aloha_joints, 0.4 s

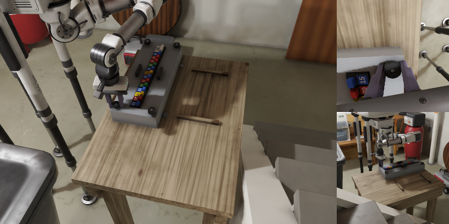R joints -26 100 89 144 83 83 -27, 443 -207 75, 1 1 -100, -100 0 -1, 29. Torso joints 598. Base. Camera 710 -937 856, -7 67 -74, 100 7 -4
[-0.456, 1.750, 1.557, 2.508, 1.454, 1.446, -0.480, 0.26, 0.598, 0.000, 0.000, 0.000]

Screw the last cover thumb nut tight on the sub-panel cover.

[-0.446, 1.708, 1.543, 2.510, 1.469, 1.483, 0.481, 0.21, 0.598, 0.000, 0.000, 0.000]
